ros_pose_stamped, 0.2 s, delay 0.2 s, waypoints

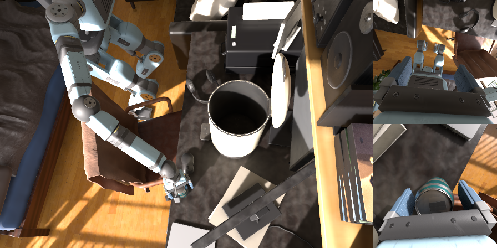R 556 -883 80, 21 -33 -92, -85 -53 0, 94. L 511 0 649, 0 0 -100, 0 -100 0, 94. Camera 754 -1020 1237, -16 37 -92, 99 11 -13
right_pose: {position: {x: 0.5559, y: -0.8828, z: 0.0801}, orientation: {x: 0.857, y: -0.474, z: 0.176, w: 0.098}}
right_gripper: {position: 0.0940}
left_pose: {position: {x: 0.5113, y: -0.0002, z: 0.6493}, orientation: {x: 1.000, y: 0.000, z: 0.000, w: 0.000}}
left_gripper: {position: 0.0940}

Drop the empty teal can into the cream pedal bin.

right_pose: {position: {x: 0.5560, y: -0.8827, z: 0.0781}, orientation: {x: 0.858, y: -0.470, z: 0.179, w: 0.099}}
right_gripper: {position: 0.0600}
left_pose: {position: {x: 0.5114, y: 0.0000, z: 0.6495}, orientation: {x: 1.000, y: 0.000, z: 0.000, w: 0.000}}
